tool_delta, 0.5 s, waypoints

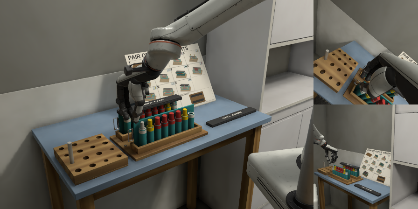R -87 407 900, -2 100 3, -64 -4 77, 13, tips 22 48 176, 34 82 177, 9 84 177, -14 60 81, -31 58 74. Base. Camera 1357, -1 38 93, 100 1 0

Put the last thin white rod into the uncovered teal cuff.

R651532501503500500504t500498500i499504501m500503500r500498512l501498509 B500500500
